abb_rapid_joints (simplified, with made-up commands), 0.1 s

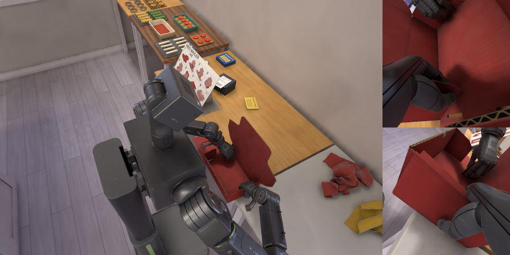R joints 34 53 -66 111 78 -47 -43, 374 -116 844, 1 5 -100, 8 100 5, 5, tips 14 36 102, 18 53 104, 4 54 103, -10 54 101, -23 56 92. L joints 10 37 -39 116 -142 59 152, 412 99 843, 23 9 -97, -36 93 0, 0, tips 13 -33 104, 17 -46 106, 4 -44 104, -10 -42 101, -23 -40 91. Torso joints 791. Base. Camera -66 -405 1884, 30 57 -77, 89 -46 1
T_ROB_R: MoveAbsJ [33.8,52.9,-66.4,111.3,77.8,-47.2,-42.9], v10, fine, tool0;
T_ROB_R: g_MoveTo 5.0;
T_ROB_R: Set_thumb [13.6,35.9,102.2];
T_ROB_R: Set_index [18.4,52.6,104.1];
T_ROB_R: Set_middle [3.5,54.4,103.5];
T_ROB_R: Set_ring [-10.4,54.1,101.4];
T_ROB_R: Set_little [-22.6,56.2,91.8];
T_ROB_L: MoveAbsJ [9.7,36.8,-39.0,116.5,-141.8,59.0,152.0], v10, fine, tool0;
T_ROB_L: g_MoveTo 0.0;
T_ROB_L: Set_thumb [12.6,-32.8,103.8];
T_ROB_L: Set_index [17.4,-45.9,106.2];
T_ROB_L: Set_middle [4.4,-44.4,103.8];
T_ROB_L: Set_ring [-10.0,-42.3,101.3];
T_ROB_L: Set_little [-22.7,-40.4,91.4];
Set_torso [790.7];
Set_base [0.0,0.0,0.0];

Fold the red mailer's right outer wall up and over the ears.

T_ROB_R: MoveAbsJ [32.7,52.3,-66.4,109.5,79.3,-45.5,-45.3], v80, fine, tool0;
T_ROB_R: g_MoveTo 0.0;
T_ROB_R: Set_thumb [17.7,66.9,81.2];
T_ROB_R: Set_index [17.4,40.8,99.1];
T_ROB_R: Set_middle [4.1,52.6,103.3];
T_ROB_R: Set_ring [-10.2,50.7,100.3];
T_ROB_R: Set_little [-22.4,55.9,91.8];
T_ROB_L: MoveAbsJ [11.3,39.6,-38.9,115.6,-133.2,59.2,147.0], v150, fine, tool0;
T_ROB_L: g_MoveTo 1.8;
T_ROB_L: Set_thumb [13.1,-31.9,103.7];
T_ROB_L: Set_index [17.4,-48.4,106.2];
T_ROB_L: Set_middle [4.4,-46.3,103.8];
T_ROB_L: Set_ring [-10.0,-44.3,101.3];
T_ROB_L: Set_little [-22.6,-42.2,91.4];
Set_base [0.0,0.1,0.0];
